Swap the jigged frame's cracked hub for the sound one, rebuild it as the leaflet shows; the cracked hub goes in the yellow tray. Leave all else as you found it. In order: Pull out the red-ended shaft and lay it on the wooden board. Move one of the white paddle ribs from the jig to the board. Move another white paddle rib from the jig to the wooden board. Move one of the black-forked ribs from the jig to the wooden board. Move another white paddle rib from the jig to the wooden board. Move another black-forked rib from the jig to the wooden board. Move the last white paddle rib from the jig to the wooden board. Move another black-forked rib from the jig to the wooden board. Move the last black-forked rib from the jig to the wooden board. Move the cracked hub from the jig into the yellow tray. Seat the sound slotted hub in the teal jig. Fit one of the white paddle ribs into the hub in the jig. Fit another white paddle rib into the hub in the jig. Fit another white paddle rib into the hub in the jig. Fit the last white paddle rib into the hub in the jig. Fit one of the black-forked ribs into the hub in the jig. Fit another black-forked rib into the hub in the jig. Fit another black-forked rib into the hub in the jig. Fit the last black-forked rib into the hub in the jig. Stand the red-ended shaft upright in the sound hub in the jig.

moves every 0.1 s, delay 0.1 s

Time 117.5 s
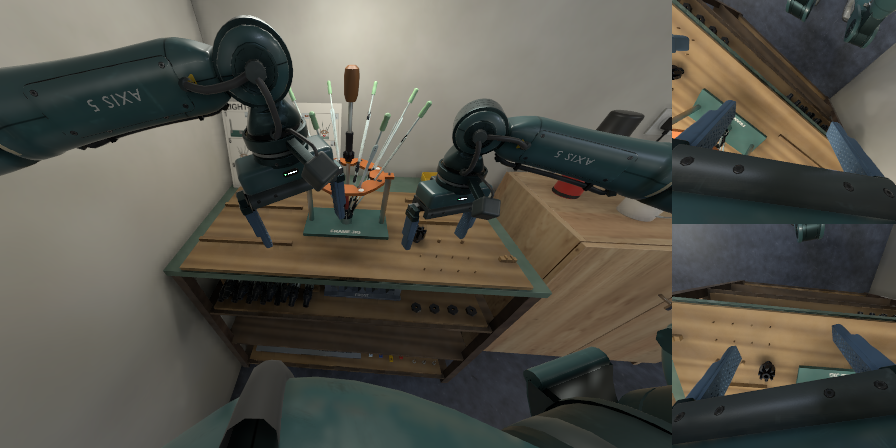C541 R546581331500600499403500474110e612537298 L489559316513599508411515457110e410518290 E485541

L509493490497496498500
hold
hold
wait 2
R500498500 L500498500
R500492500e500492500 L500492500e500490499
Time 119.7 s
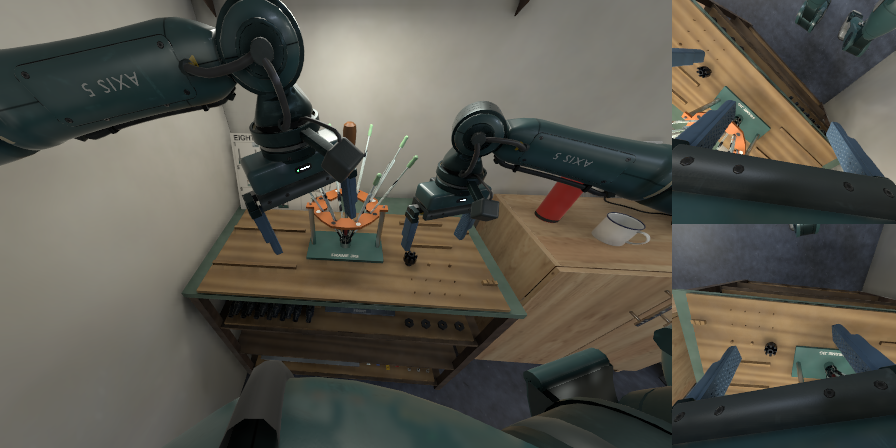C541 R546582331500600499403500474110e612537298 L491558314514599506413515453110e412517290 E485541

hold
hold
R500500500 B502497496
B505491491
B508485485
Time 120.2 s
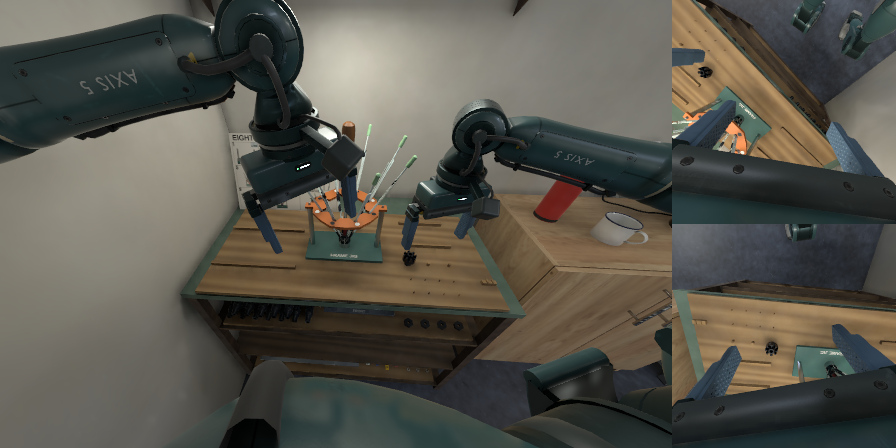C541 R546581332500600499403500474110e613537299 L491557314515599506413516453110e412517290 E485541

L502500501 B511479479
B513474474
B515470470
B516468467
B518466464
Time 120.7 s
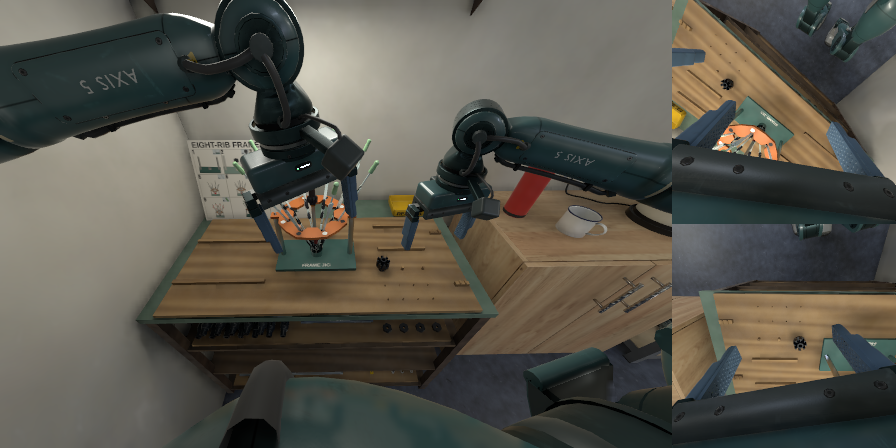C541 R546581331500600499403500474110e613537298 L491557314515599506413516453110e412517290 E485541

B518464463
B518464463
B518465464
B517467466
B515470469
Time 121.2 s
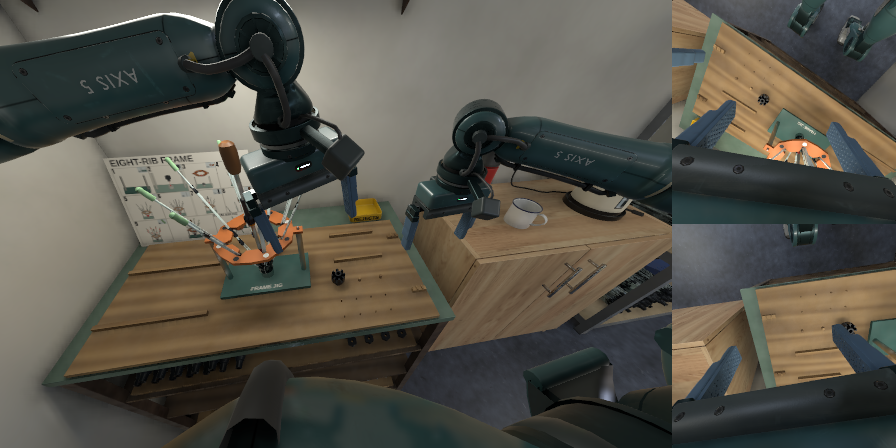C541 R546581331500600499403500474110e610537298 L491558314514599506413515453110e410517287 E485541

B513474473
B511479477
B509484483
B506490489
B503495495
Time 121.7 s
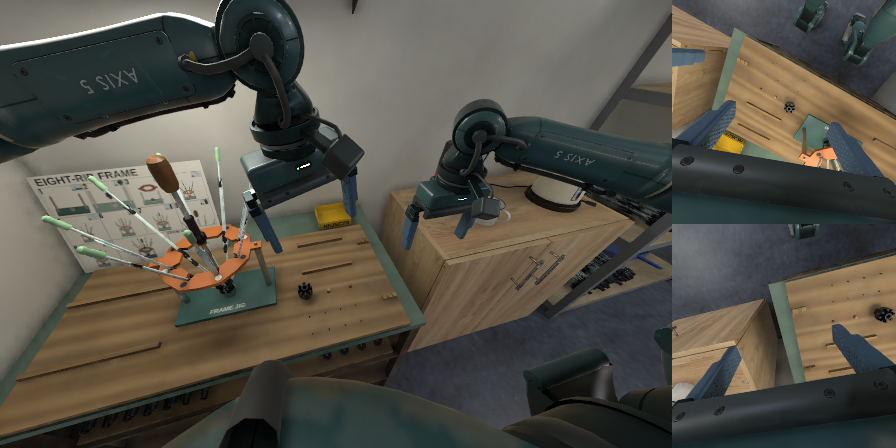C541 R546582331500600499403500474110e612537298 L491558314514599506413515453110e411517289 E485541

hold
hold
hold
hold
E501500
E514500
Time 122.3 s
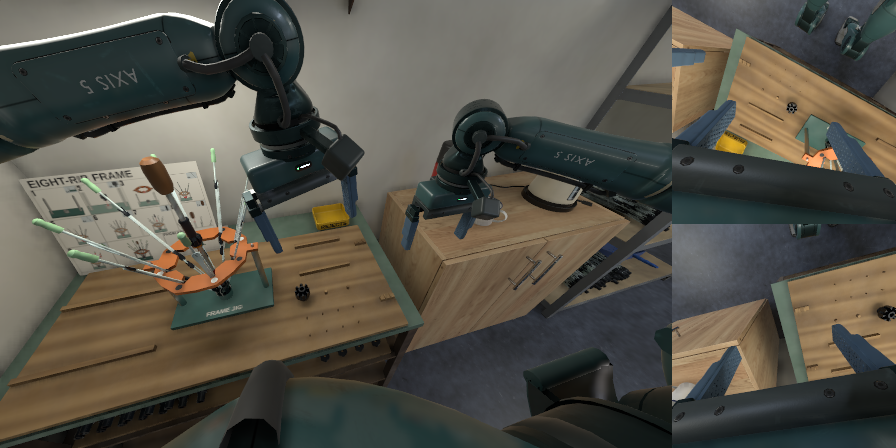C541 R546581331500600499403500474110e612537298 L491557314514599506413516453110e412517290 E485541

E542499
E574498
E599497
E606497
E591498
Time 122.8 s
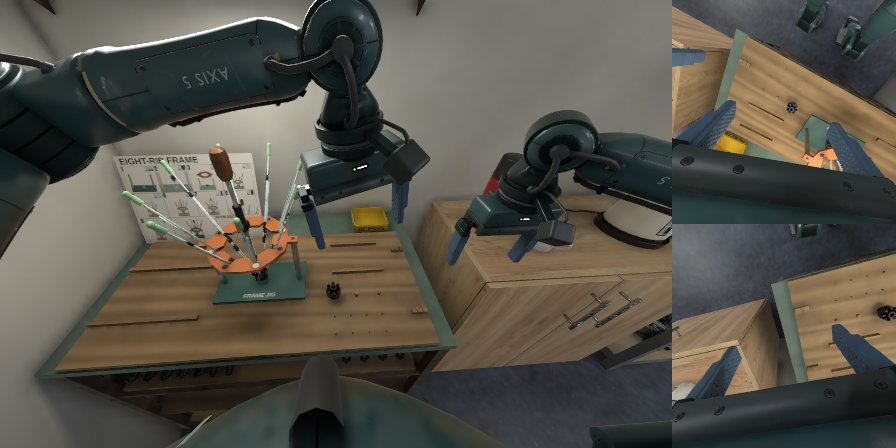C540 R575582311500600499400500506110e628537259 L517558312516599501403516483110e434517314 E504540

E560499
hold
hold
hold
hold
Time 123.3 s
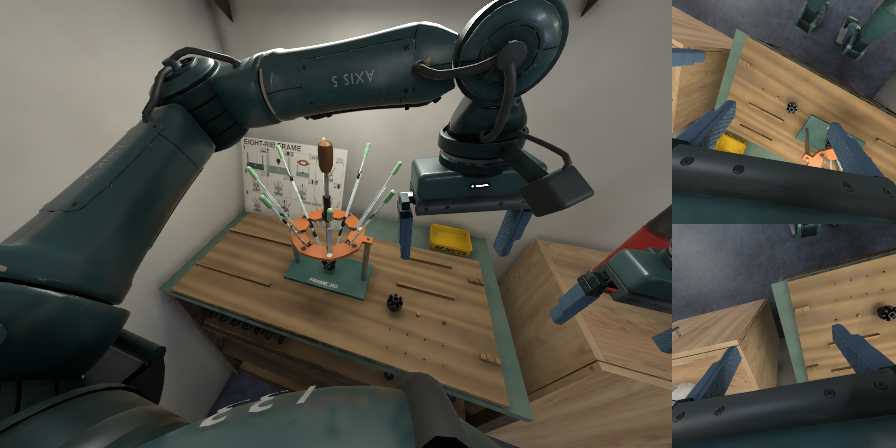C540 R593582288500600499405500532110e630537223 L538558304515599497402516509110e458517327 E519540

hold
hold
R492498495497503504500 L495497499494500498500
R482496488494508508500 L489494497488499496500
R469492480489514514500 L482489495479498493500
R460488473484518519500 L476483494471498490500
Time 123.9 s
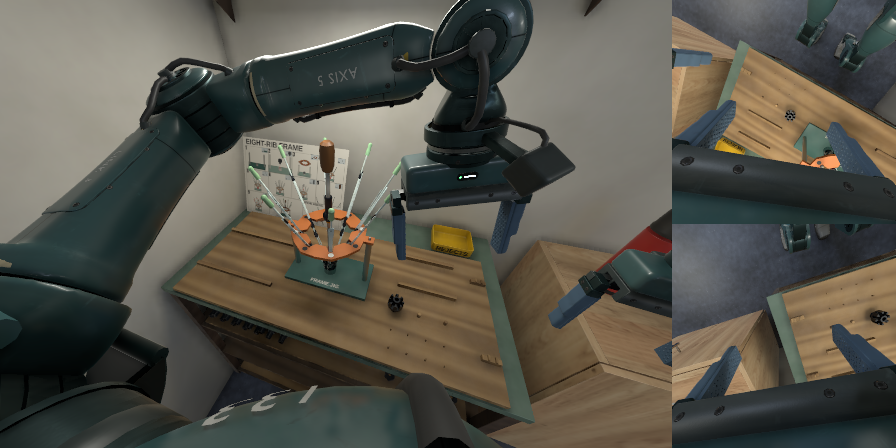C540 R583579281483598489412490547110e630537223 L532554302523594474403525502110e451522330 E519540

R454480468479520521500 L471476495467497486500
R452473466475521521500 L470470497466495483500
R452467469473520521500 L472464502467492481500
R453461474472521521500e499495500 L475459508468490479500
R454457484472521520500 L478458514470487478500
